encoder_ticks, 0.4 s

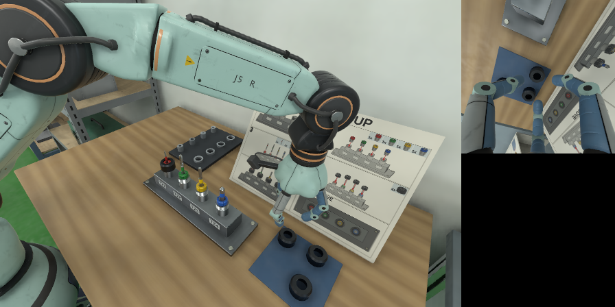R joints 45 36 66 8 72 -41, 420 -421 106, 0 2 -100, 99 -12 -1, 52, tips 0 -34 146, 30 17 147, -29 17 147. Torso joints 226. Base. Camera 107 -513 481, 62 51 -59, 65 -76 1
2564,2462,2796,2138,2868,1583,52,0,-34,146,30,17,147,-29,17,147,226,0,0,2048

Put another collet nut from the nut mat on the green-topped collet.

2563,2503,2815,2138,2802,1428,52,0,-34,146,30,17,147,-29,17,147,226,0,0,2048
